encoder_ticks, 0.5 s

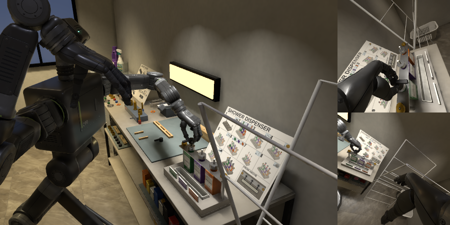R joints 110 67 -41 102 -75 116 -162, 319 -344 548, 0 0 -100, 89 45 0, 96, tips 15 -12 123, 21 106 124, 4 106 125, -13 107 122, -28 104 102. L joints 77 56 -80 121 53 -61 49, 462 159 194, 6 -5 -100, -92 38 -8, 14, tips 14 -32 123, 23 -62 125, 5 -61 124, -10 -43 56, -22 -42 51. Torso joints 300. Base. Camera 596 -846 736, -21 90 -37, 98 22 -2
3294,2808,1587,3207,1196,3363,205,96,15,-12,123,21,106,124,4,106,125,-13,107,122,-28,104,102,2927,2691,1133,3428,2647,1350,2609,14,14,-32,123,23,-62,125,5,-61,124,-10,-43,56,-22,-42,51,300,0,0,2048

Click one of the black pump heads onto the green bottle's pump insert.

3297,2808,1588,3208,1198,3365,207,96,15,-12,123,21,106,124,4,106,125,-13,107,122,-28,104,102,2939,2692,1142,3434,2672,1329,2603,0,18,-63,110,21,-45,118,5,-47,118,-10,-43,56,-21,-42,51,300,0,0,2048
